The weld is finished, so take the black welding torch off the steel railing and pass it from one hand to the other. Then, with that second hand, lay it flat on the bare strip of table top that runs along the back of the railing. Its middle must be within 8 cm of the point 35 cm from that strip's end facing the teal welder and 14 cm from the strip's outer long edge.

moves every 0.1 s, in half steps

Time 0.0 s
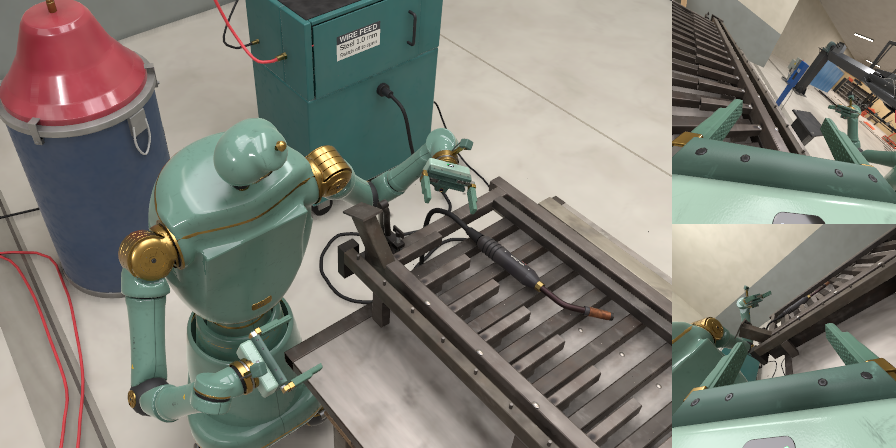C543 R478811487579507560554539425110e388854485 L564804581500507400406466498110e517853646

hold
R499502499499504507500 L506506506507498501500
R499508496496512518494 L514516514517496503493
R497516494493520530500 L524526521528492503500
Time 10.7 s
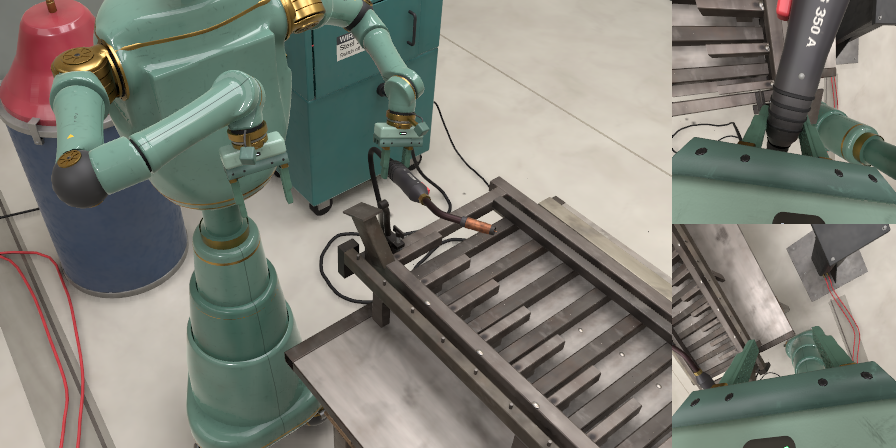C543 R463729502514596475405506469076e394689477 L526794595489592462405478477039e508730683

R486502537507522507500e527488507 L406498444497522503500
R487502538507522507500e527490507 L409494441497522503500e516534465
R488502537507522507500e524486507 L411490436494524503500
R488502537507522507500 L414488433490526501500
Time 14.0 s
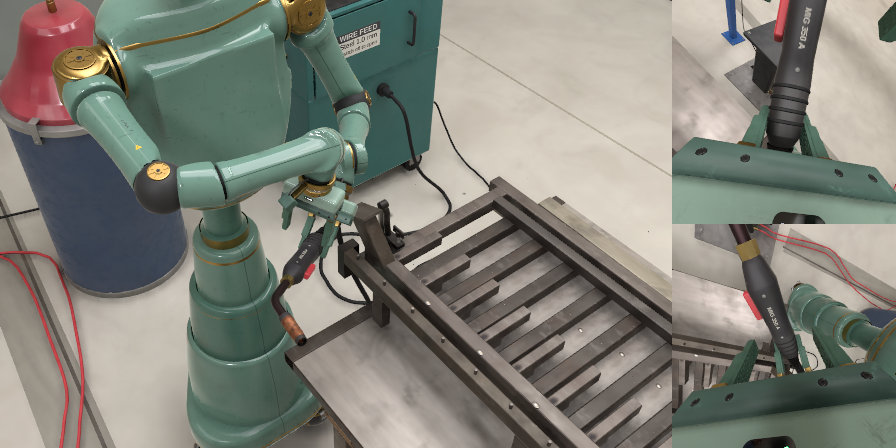C543 R479761515481598500410483541076e420707491 L479784525462564433408483537040e505764633

R500554506503490494500
R497562506503490494500
R496560504
R494552503500498497500e493522504
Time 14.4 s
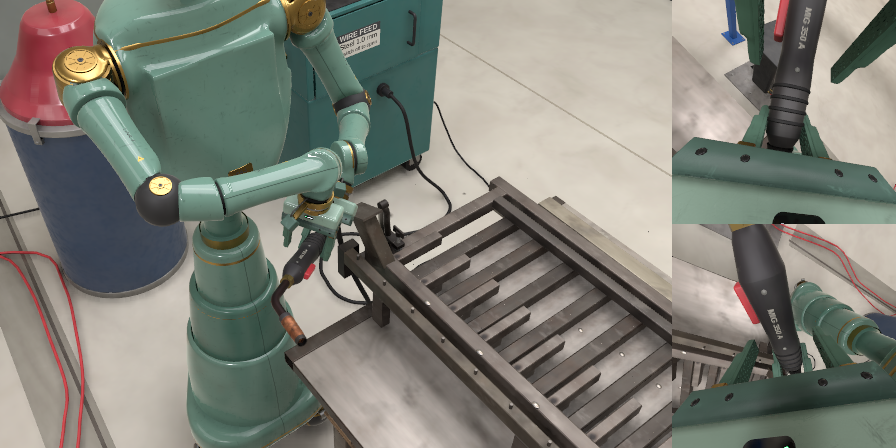C543 R479775517484599500407485534076e419715492 L479784525462564433408484537040e505764633

R493538501
R494526500
R496514499
hold
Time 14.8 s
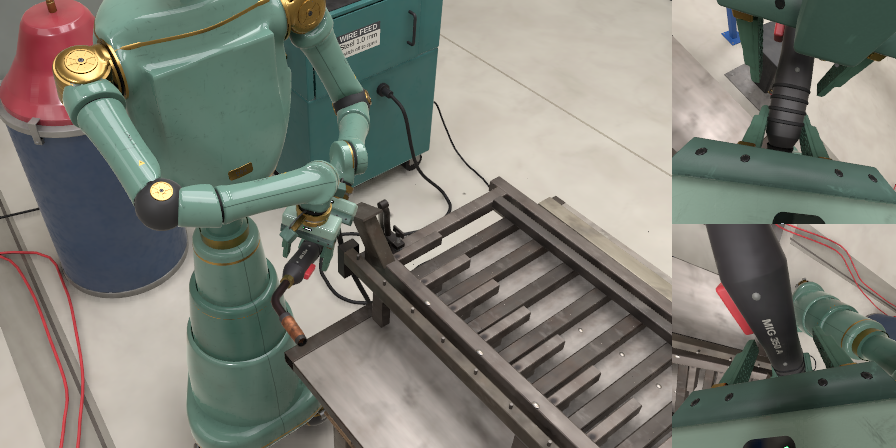C543 R478781517485599500407486533076e418718493 L479784525462564433408484537040e505764633

hold
R499498501500500500460
R499498501500500500460
R499498501500500500460
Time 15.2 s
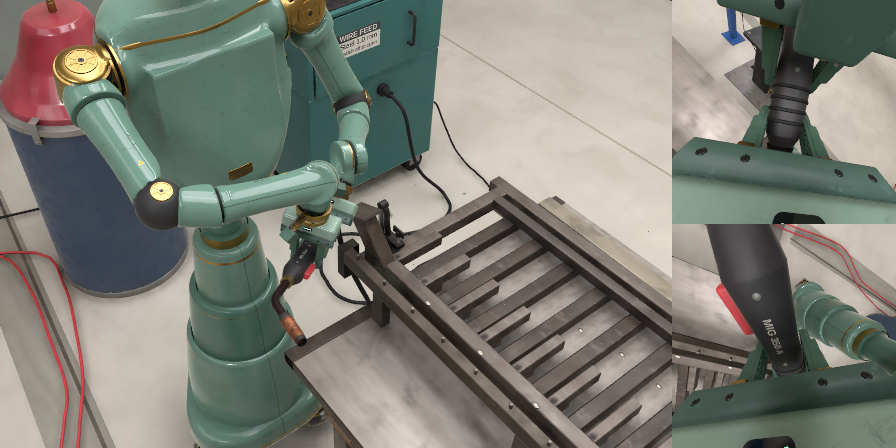C543 R478781517485599500407486533040e418718493 L479784525462564433409483537040e505764633

R497500500500500500490
R497500500500500500490
R497498500500500500490
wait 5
L500492503500500500500
hold
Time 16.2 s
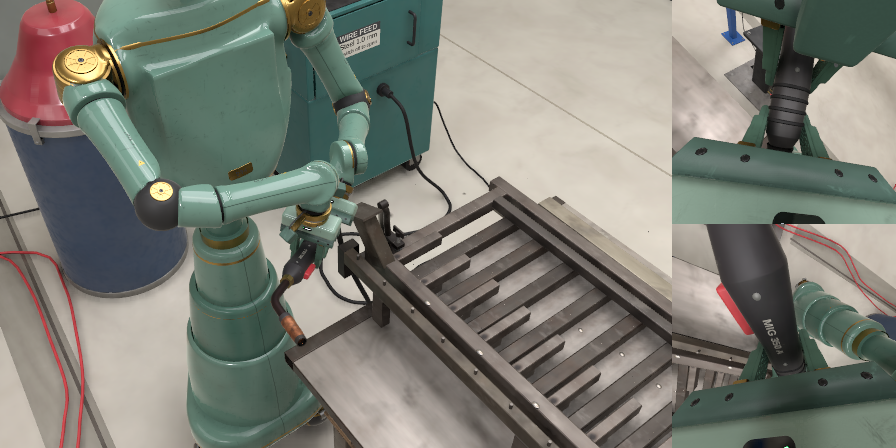C543 R478781517485599500407486533041e418718493 L479784525462564433408483537040e505764633

R499500499
hold
L500492503500500500500
R499498499
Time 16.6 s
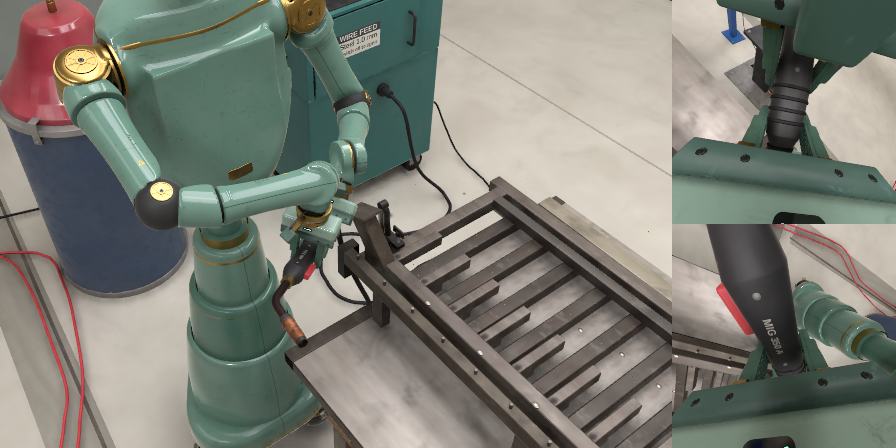C543 R478781517485599501407485533041e418718493 L479784526462565434408483536040e505764633

hold
hold
L500492503500500500500
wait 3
L499500499500500500540
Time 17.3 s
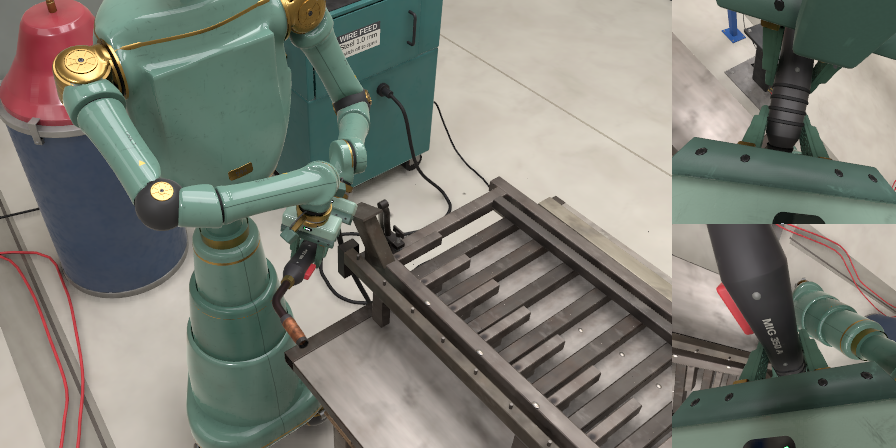C543 R478781517485599501407485533041e418718493 L479784526462565434408483536040e505763633

L499500499500500500540
L499498501500500500540
L499502504500500500519
hold
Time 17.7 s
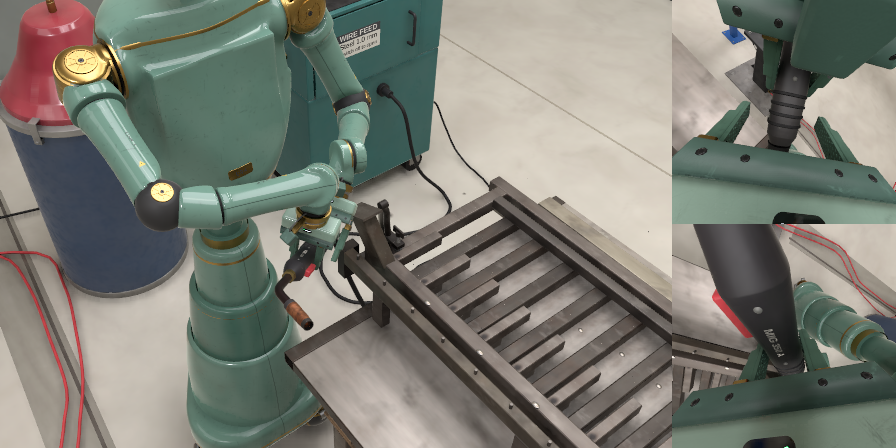C543 R478783517484599501407485532041e418718493 L479784526462564434408483536091e505763633

R501486496497502497500
L499500501
L508484514496502499500
L524466530
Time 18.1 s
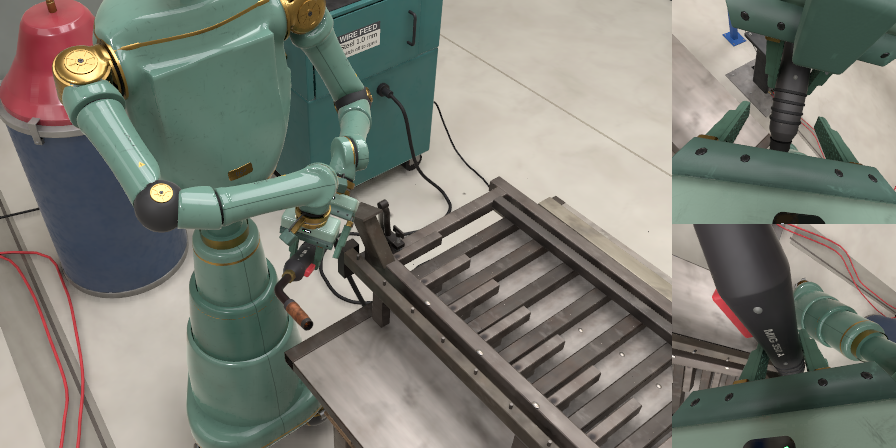C543 R477783517485599501406485532041e418718493 L481782528462563433408484537091e506763635

R503486494496500499500 L539450543501498499500
R501486493494494497500 L552442550504492499500
R502486490492490494500 L565438552506486497500
R499486487489486494500 L575438547509482497500e542462534
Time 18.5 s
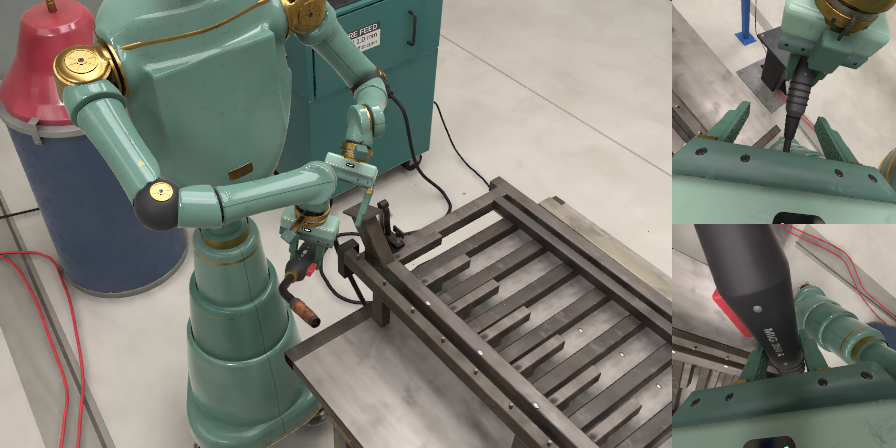C543 R478783517486599498405487527041e417718493 L492771537467566432406485531091e515756644

R497484486489480494500 L580440542511480497500e542462529
R497484483487476493500 L584442540513478496500e546456524
R499484484486472494500e497472489 L589446542511476494500e542452526
R499482487486470494500e502462487 L590452543511474494500e537452529
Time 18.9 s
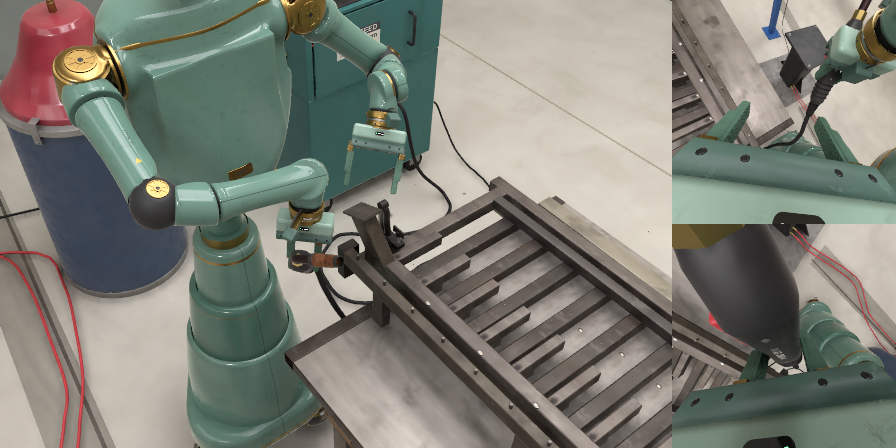C543 R477782514492599487401493511041e416715491 L511759546480572434402485513091e524747650

R497482489486468494500e497464486 L593462546514472494500e532452530
R496482487486468494500e496470487 L597468548514470494500e527454530
R497482486486468494500e499466490 L599474549514470494500e521456530
R504482484483470494500e503458492 L601480549514470494500
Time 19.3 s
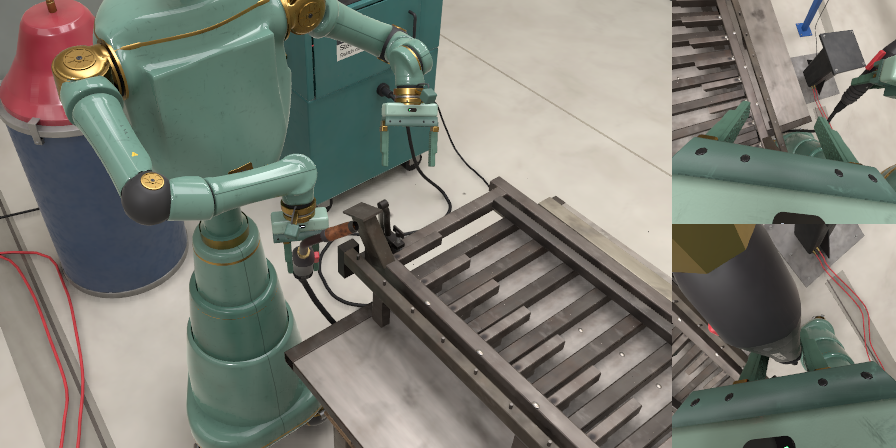C543 R477781511503597476401499484041e415709488 L535752558499580440401489488091e530737657

R520480478483470494500e513462499 L603484550514470494500
R537480472483468494500 L603484553516470493500
R560478467486474494500 L603482553516470493500
R577478461489478494500 L600482553514468494500
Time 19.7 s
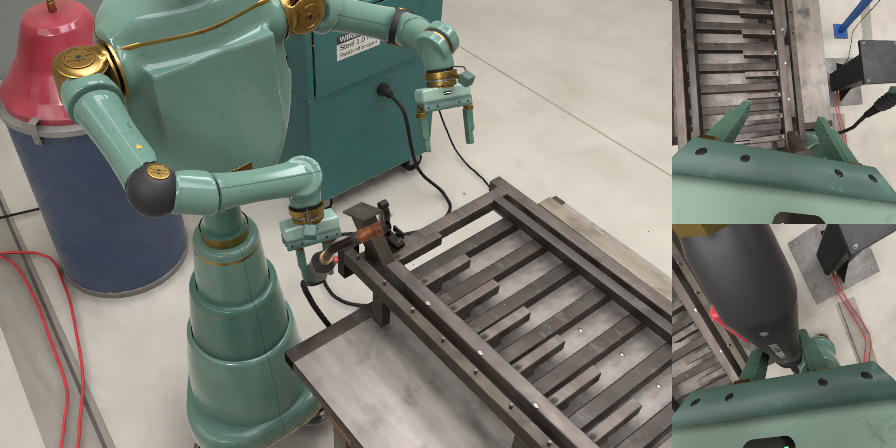C543 R487780505512595470407501464041e418706489 L558748569514586450406496466091e533727662

R584478460489482494500 L600484553514468494500
R580468464490486493500 L600484553514470494500e517462503
R568468470493490493500 L589484547513474493500
R558474474492492494500 L570486540511476494500
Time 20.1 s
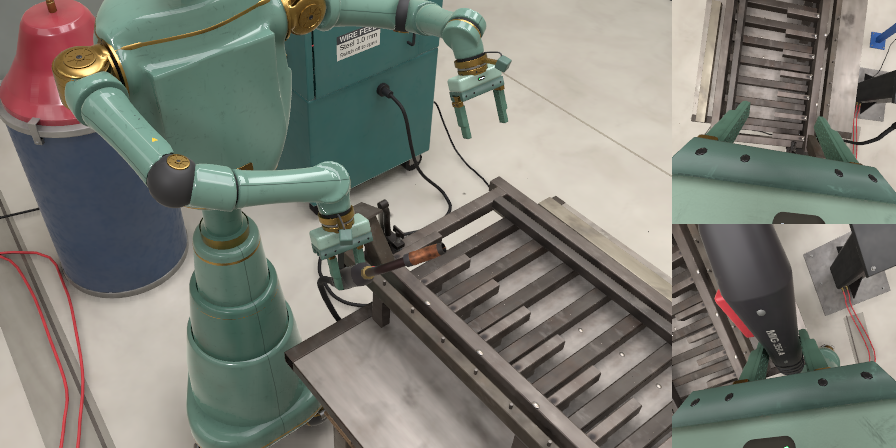C543 R501778498517593468410502456041e425705494 L576746578525589462414503449091e537719663

R544480479493494496500 L552490530509482494500
R531480483496494496500 L535492522504488496500
R517482489 L517494511503494497500
R506482494494498497500 L503496506
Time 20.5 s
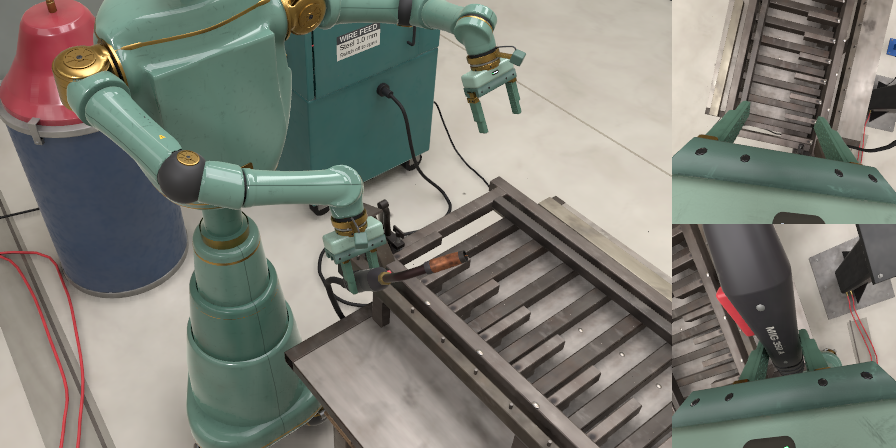C543 R508778495519593468412502453041e429706498 L585745583531590468419507442091e538715663

hold
hold
hold
hold
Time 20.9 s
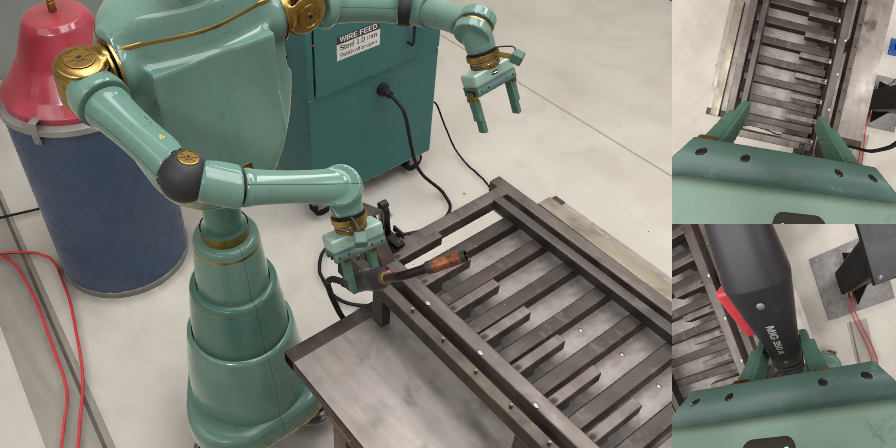C543 R508778495519593468412502453041e429706498 L585745583531590468419507442091e538715663

hold
L494498500
hold
hold
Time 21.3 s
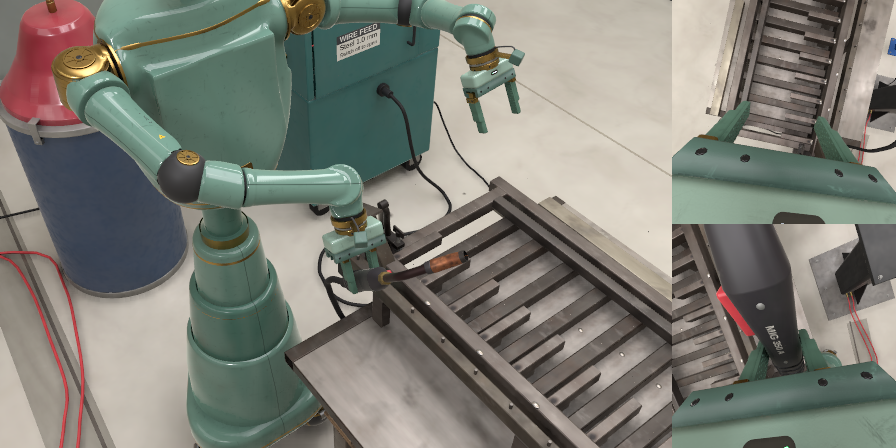C543 R508778495519593468412502453041e429706498 L585745583531590468419507442091e538715663

hold
hold
hold
hold
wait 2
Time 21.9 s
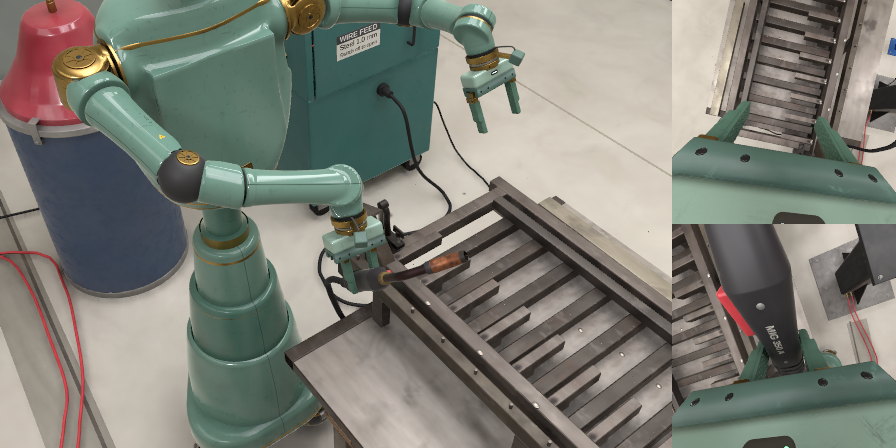C543 R508778495519593468412502453041e429706498 L585745583531590468419507442091e538715663

R501488496 L499502501
R501496496e501502499 L499510501e501502501
R503506497e503512497 L497518500e504506504
R501514499e501520496 L497524500e504514504
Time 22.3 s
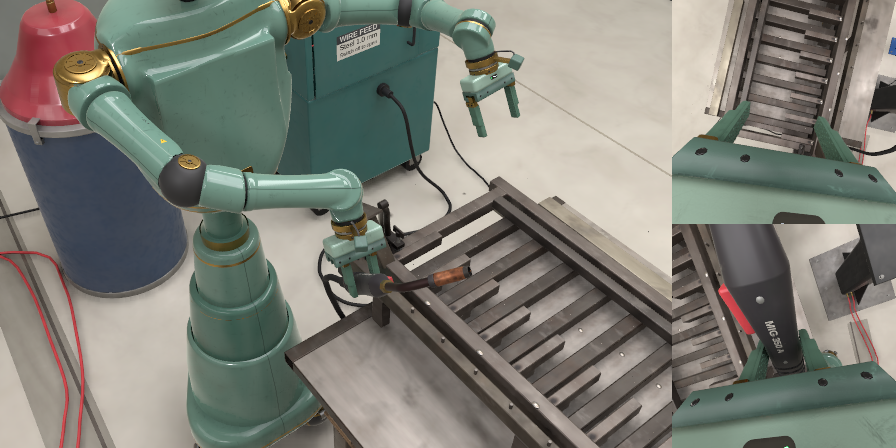C543 R509781495520593467412502453041e429709498 L585748583531590469419507442091e538716664

R501518499e501524496 L497530500e503524503
R500524497e501530496 L499538501e501532501
R500534497e501536496 L497546500e500536503
R500540497e503542497 L497552500e499540501
